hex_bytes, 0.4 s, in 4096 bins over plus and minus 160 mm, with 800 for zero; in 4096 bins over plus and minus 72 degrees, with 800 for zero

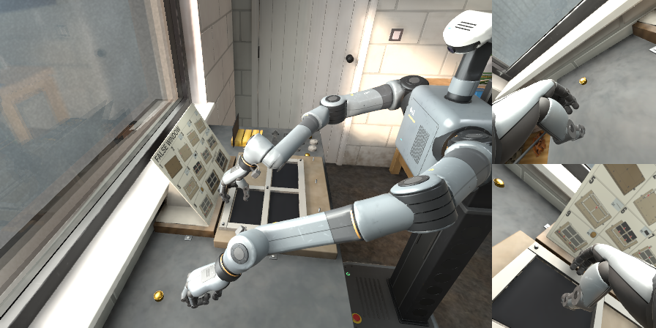R -43 676 765, 14 99 -3, -98 14 14, 50, tips 16 14 123, 27 80 124, 6 80 124, -13 40 67. L -112 692 403, -2 100 0, 99 2 13, 33, tips 17 -22 123, 26 -72 125, 6 -71 125, -13 -40 67. Base. Camera 718, -1 57 82, 100 1 0

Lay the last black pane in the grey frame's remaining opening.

5967B26817E88007FFC5B8008A78017F077480180078B801800800800800800800800800800A84800800800800800800800800800800800800800800800
